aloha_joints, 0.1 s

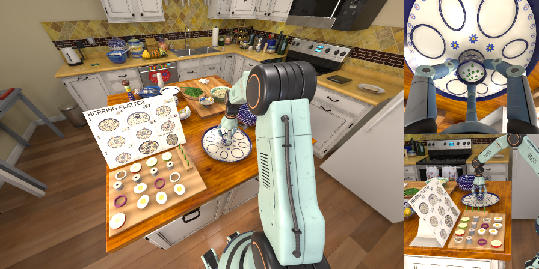R joints 24 29 92 4 52 -117, 474 -219 53, 0 0 -100, 0 100 0, 52, tips 0 -34 147, 29 16 146, -29 17 147. Torso joints 276. Base. Camera 45 172 616, 64 -33 -70, -47 -89 0
[0.425, 0.504, 1.608, 0.067, 0.910, -2.034, 0.37, 0.000, -0.034, 0.147, 0.029, 0.016, 0.146, -0.029, 0.017, 0.147, 0.276, 0.000, 0.000, 0.000]

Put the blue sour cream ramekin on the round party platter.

[0.424, 0.511, 1.612, 0.068, 0.899, -2.034, 0.26, 0.000, -0.029, 0.145, 0.023, 0.013, 0.145, -0.023, 0.013, 0.145, 0.276, 0.000, 0.000, 0.000]
